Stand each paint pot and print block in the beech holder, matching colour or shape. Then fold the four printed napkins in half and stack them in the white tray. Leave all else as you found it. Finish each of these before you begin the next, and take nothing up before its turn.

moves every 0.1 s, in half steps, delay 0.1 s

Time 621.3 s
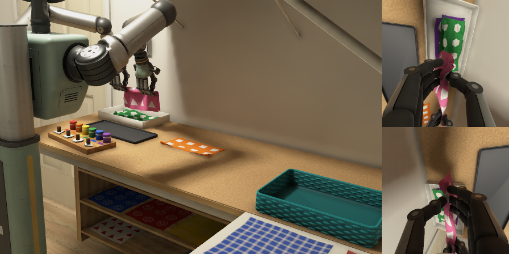C516 R454601742522593530445537425000t500494643i523513647m500512647r477512646e475513655 L420602766522593530554463575000t500506643i523487647m500488647r477488647e336516739

B508530507
B505519504
B502509502
hold
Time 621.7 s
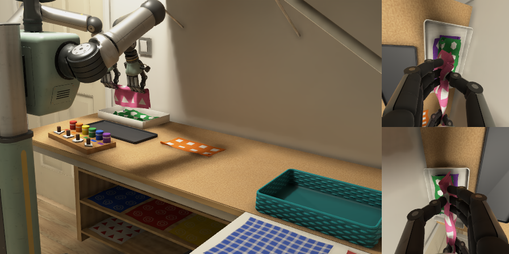C516 R444601752522593530447537424000t500494643i523513647m500512647r477512646e465512668 L410602776522593530553463576000t500506643i523487647m500488647r477488647e324515748

hold
hold
hold
hold
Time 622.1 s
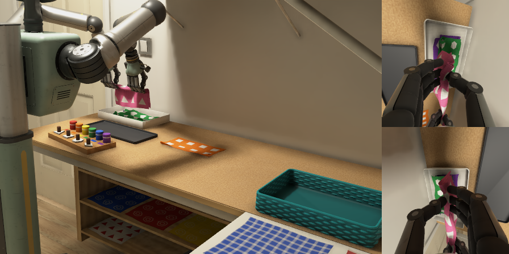C516 R445601751521593530446537424000t500494643i523513647m500512647r477512646e465512668 L410602775521593531553463576000t500506643i523487647m500488647r477488647e324516749

hold
hold
hold
hold
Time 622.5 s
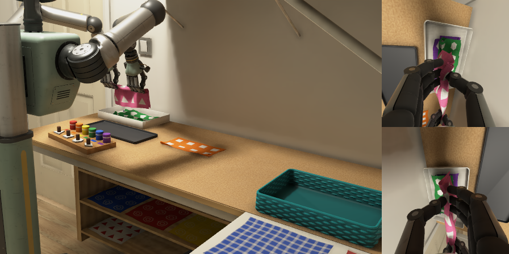C516 R444601751522593530447537424000t500494643i523513647m500512647r477512646e464513669 L410602775521593530553463576000t500506643i523487647m500488647r477488647e323516749

hold
hold
hold
hold
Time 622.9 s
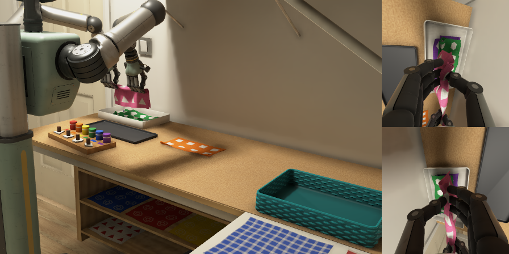C516 R444601751522593530447537424000t500494643i523513647m500512647r477512646e464513669 L410602775521593530553463576000t500506643i523487647m500488647r477488647e323516749

hold
R503500506 L503500506
R506500513 L506500513
R509502521502500498500 L509500521502500500500
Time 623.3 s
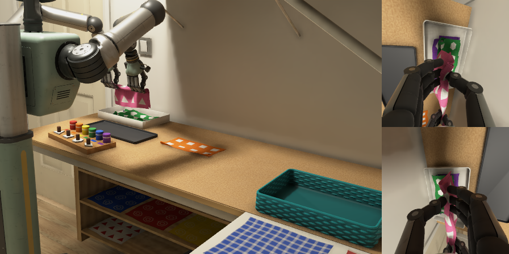C516 R445601753522593530446537424000t500494643i523513647m500512647r477512646e464513669 L410602776521593530553463576000t500506643i523487647m500488647r477488647e324516749

R514502526 L512500527504500497500
R514502526504500499500 L514502528
R514502526504500499500 L514502530502500498500
R514502528504500497500 L514500528
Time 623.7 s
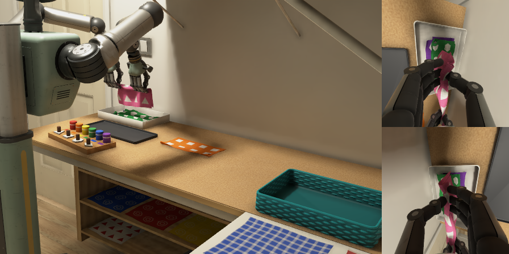C516 R447602759522592532447539425000t500494643i523513647m500512647r477512646e462515671 L413603783522592532553461576000t500506643i523487647m500488647r477488647e326517749

R514500528 L514500528504500497500
R512500529502500498500 L512500531
R512502529502500498500 L512502531504500499500
R514502528504500497500 L514502528
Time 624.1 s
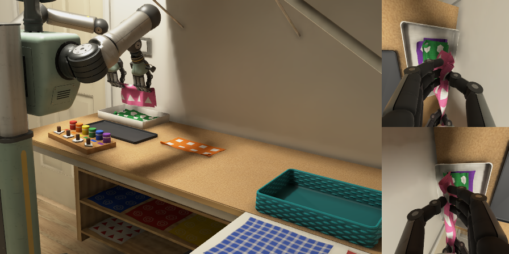C516 R450602766524591533447541425000t500494643i523513647m500512647r477512646e460517675 L416603790524591533552459575000t500506643i523487647m500488647r477488647e328519750

R514502528 L514500528504502497500
R514500526504500499500 L514500528
R512502527 L514502528502500498500
R514504526504500497500 L514504526504500497500
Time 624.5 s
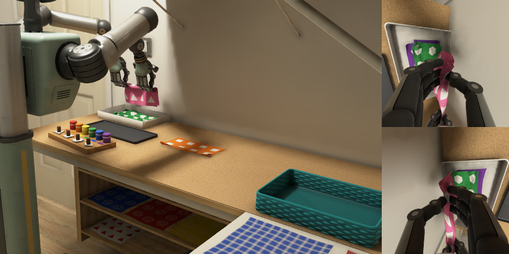C516 R453603773524590535448543426000t500494643i523513647m500512647r477512646e457520678 L419604797525590535552457574000t500506643i523487647m500488647r477488647e332521750

R516508526 L514508526
R515514522504500497500 L513514522504500497500
R515520518504500497500 L515518518504500497500
R514522516504500497500 L514520516504500497500
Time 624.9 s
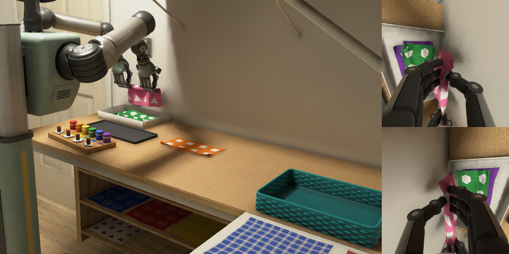C516 R457606779526589537448545427000t500494643i523513647m500512647r477512646e454523681 L422607803526589537552455573000t500506643i523487647m500488647r477488647e335524750

R512524514504500497500 L514524514e524516499
R509528509 L508528511
R504532501500500500500 L505528503
R499530496 L499530496500500500500
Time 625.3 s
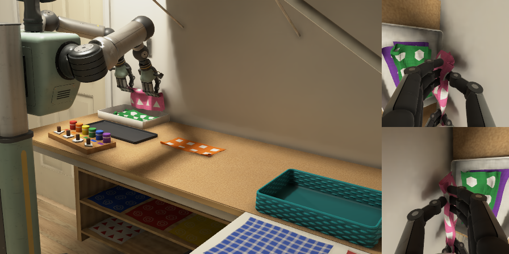C516 R459612782527589538449547428000t500494643i523513647m500512647r477512646e453528683 L425613807527589538551454572000t500506643i523487647m500488647r477488647e339527750

R495530491498500502500 L495530491498500502500
R490526483494500503500 L490524483496500503500
R487520478495500505500 L487520478495500505500
R484516474493500505500 L482518476493500505500
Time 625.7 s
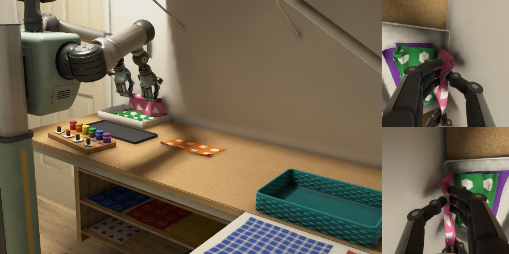C516 R457619780525590536448544426000t500494643i523513647m500512647r477512646e453532684 L423620805525590536552456573000t500506643i523487647m500488647r477488647e339530751

R484516472493500505500 L484516474493500505500
R482518474493500505500e496504503 L484518474493500505500
R484520476493500505500 L484520476493500505500
R485522478495500505500 L485520478493500505500
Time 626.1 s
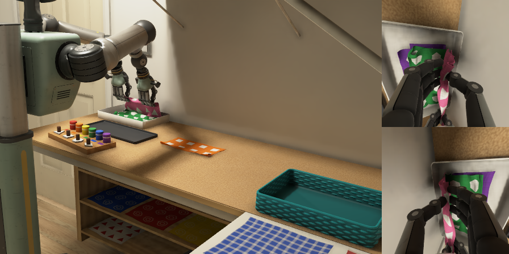C516 R454623775522593530447538424000t500494643i523513647m500512647r477512646e454532684 L420624799522593531554462575000t500506643i523487647m500488647r477488647e338531752

R487524478495500505500 L485522478493500505500
R487522478493500507500 L485522478493500505500
R485522478491500507500 L485524480493500507500
R487522480491500507500m500492497 L485522480491500507500
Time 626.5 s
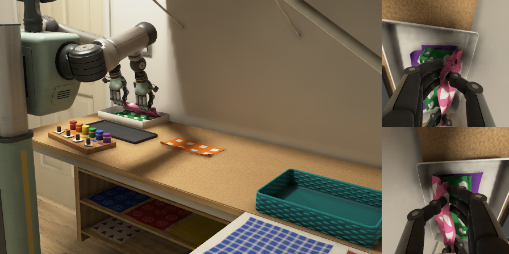C516 R451629771518595526445531423000t500494643i523513647m500512647r477512646e455534684 L416629795518595525555469577000t500506643i523487647m500488647r477488647e338533752

R487524480489500508500 L487522480489500508500
R487524478489500508500 L487522480489500508500m500508497
R485522478489500508500 L487524480491500507500
R487520480491500507500 L487520480491500507500
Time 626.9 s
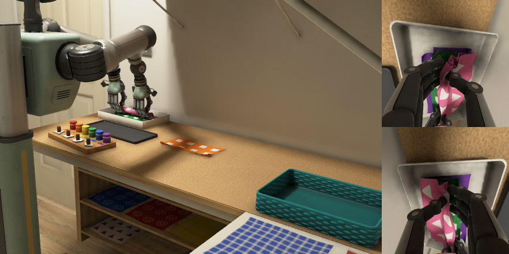C516 R448634766512598518444522420000t500494643i523513647m500512647r477512646e455537685 L413635791513598518557478580000t500506643i523487647m500488647r477488647e340536752

R489518481491500505500 L489516481491500507500
R494512487495500505500t500506497 L492512487493500505500
R495508491496500503500 L493508491496500503500
R497504492 L497504492
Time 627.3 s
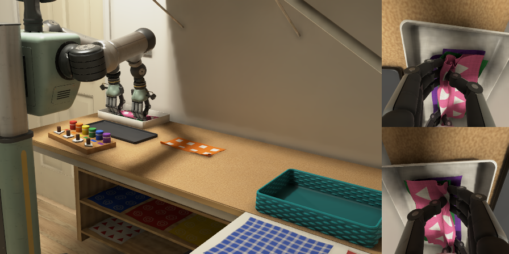C516 R446638764508599512443515419000t500494642i523513647m500512647r477512646e454540686 L411639788509599512557485581000t500505643i523487647m500488647r477488647e341538752

hold
L500498498
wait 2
R499498496498500502500t500491502m500501499 L497498496498500502500t500509502i500501500m500501499r500501500
R497498494t500485503i500503500m500505499r500503500 L497498494t500514502i500498500m500497499r500497500
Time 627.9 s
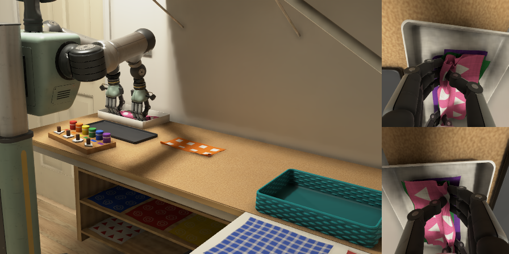C516 R445639763508599512443514419000t500494642i523513647m500512647r477512646e454540686 L411639788508599512557486581000t500505643i523487647m500488647r477488647e341538752

R497498492498500502500t500481503i500506500m500509499r500506500 L497498494498500502500t500519502i500494500m500492499r500494500
R497498494496500503500t500489501m500507500 L497498494496500503500t500512501m500493500
R497498494t500496500 L497498494t500505500
Rm500500501 Lt500499500
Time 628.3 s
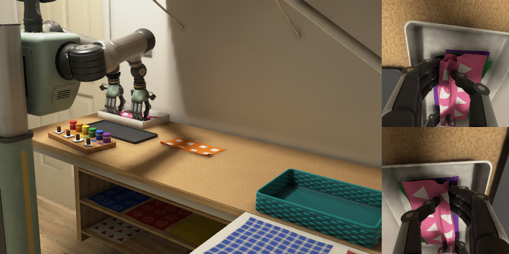C516 R445638762507599509443511419021t500479645i523517647m500518646r477517646e453541686 L411639787507599509558488581020t500521645i523483647m500483646r477483647e342538752

Rt500501500
Rt500501500 Lt500499500
hold
hold
R499494494496500503500 L497494494496500503500
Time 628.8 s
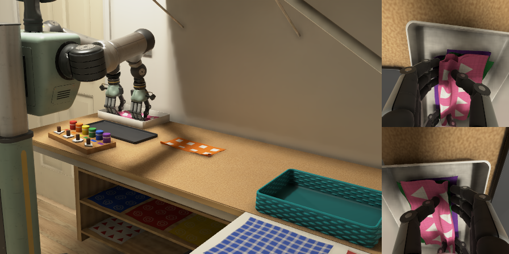C516 R445639762506599509443511419021t500479645i523518647m500518647r477518647e453541686 L410639787506599509558489581021t500520645i523482647m500482646r477482647e342538752

R497490492493500505500 L497490492493500505500
R497486492493500505500 L497484492493500505500
R497480494493500505500 L495480495493500505500
R499476496 L498476498497500505500
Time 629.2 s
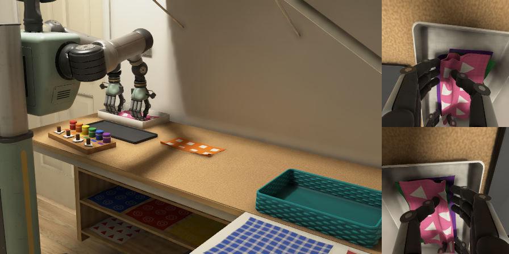C516 R444636761503600504442505418021t500479645i523518647m500518647r477518647e451540687 L410637786503600504558495581021t500520645i523482647m500482646r477482647e344538751

R500476500 L502476500
R502476502 L504476501
R504478499 L502478502
R504484497 L500484500
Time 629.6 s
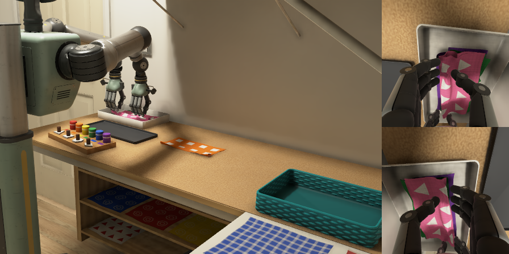C516 R444631762502600503442504418021t500479645i523518647m500518647r477518647e449538687 L410632786502600503558496581021t500520645i523482647m500482646r477482647e346535750

R502490498500500502500 L500490500
R500494498
L500496498
hold
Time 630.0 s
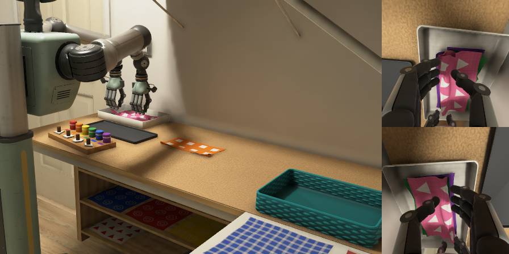C516 R445630762502600503442503418021t500479645i523518647m500518647r477518647e449537687 L410631787502600503558496581021t500520645i523482647m500482646r477482647e347534750

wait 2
R502500500t500497500i500504500m500504500r500504500 L502500498t500503500i500497500m500497500r500496500
R504504501t500496500 L502504500498500500500t500504500i500496500m500496500
R507508505498500500500 L502508502
R507510507496500503500t500498500 L502508502498500502500
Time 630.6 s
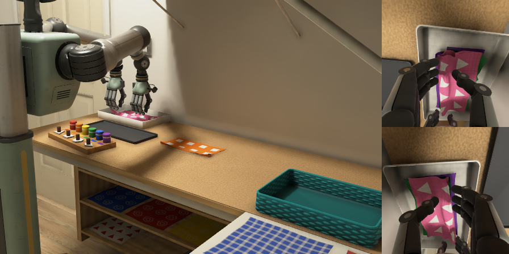C516 R445630763502600503442503418027t500477645i523522647m500521647r477521647e449538688 L411631787502600502558497581026t500523645i523479647m500479646r477479647e347535750

R505512507 L503508504498500502500
R507510507498500500500 L505508503498500502500
R507512505 L504510501
R505510503 L502512502498500500500
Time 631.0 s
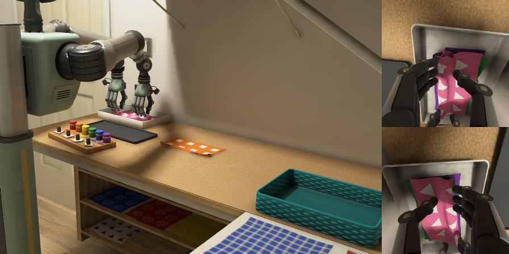C516 R447633766500600500442500418029t500476645i523522647m500522647r477522647e443543691 L412634788500600501558499581029t500524645i523478647m500478646r477478647e351537749

R504512501 L502514502
R504512501 L505514503
R504512499500500502500 L505514503
R502510498 L502512502
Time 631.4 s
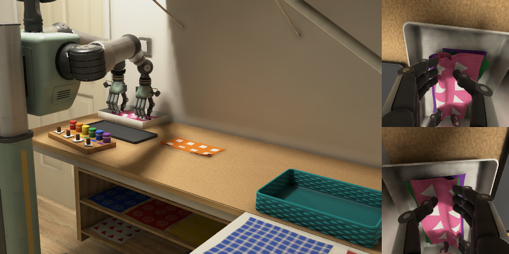C516 R448636767500600500442500418029t500476645i523522647m500522647r477522647e439547692 L413637790500600500558500581029t500524645i523478647m500478646r477478647e354540748

R501508496 L500508500
R501504496 L500504498
R501502496
hold
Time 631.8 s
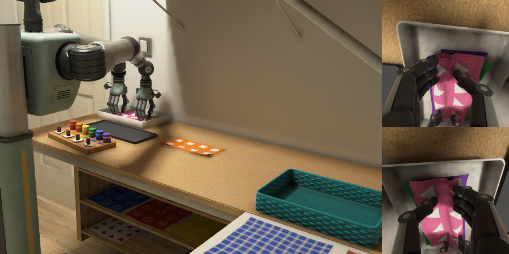C516 R448638768500600500442500418029t500476645i523522647m500522647r477522647e437549693 L413639790500600500558500581029t500524645i523478647m500478646r477478647e355542748

R499498494
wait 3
R499498492
R499498490
R499498492
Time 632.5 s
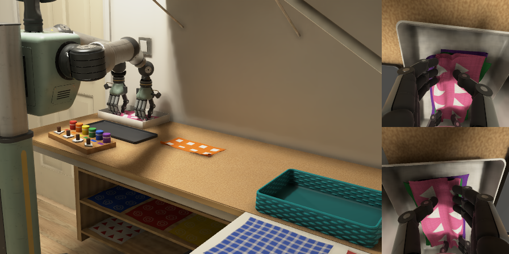C516 R448638768500600500442500418029t500476645i523522647m500522647r477522647e437549693 L413639790500600500558500581029t500524645i523478647m500478646r477478647e355542748

hold
hold
hold
R499500494 L499500496
R499502494 L500502498
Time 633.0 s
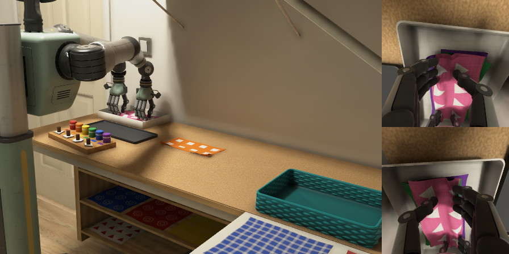C516 R448638768500600500442500418029t500476645i523522647m500522647r477522647e438549693 L413639790500600500558500581029t500524645i523478647m500478646r477478647e355542748

R501504494 L500504498
R501506494 L500504498
R499506494 L499504496
R499506494 L499504496
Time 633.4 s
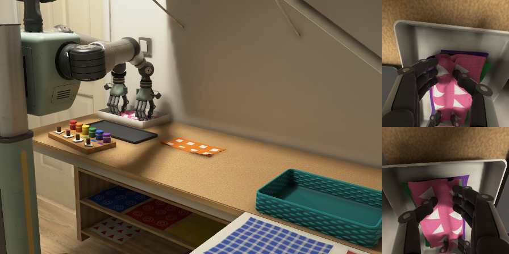C516 R449639768500600500442500418028t500476645i523522646m500522647r477522647e438550693 L413640790500600500558500581029t500524645i523478647m500478646r477478647e355543747

L500504498
R497504494 L500502498
Rr500501500
Ri500501500m500501499
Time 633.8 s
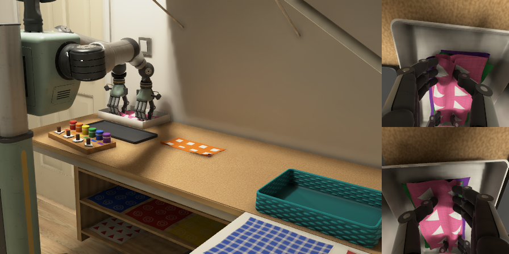C516 R449640768500600500442500418028t500476645i523522646m500522647r477522646e437550693 L413641790500600500558500581029t500524645i523478647m500478646r477478647e356543747

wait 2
Ri500501501
Rm500501501
Ri500501501r500501501
R499502494 L498500498
R499504494498500502500 L498502498498500502500
R497504494494500503500 L500504498495500505500
R495502495495500505500e480514505 L499504496495500505500
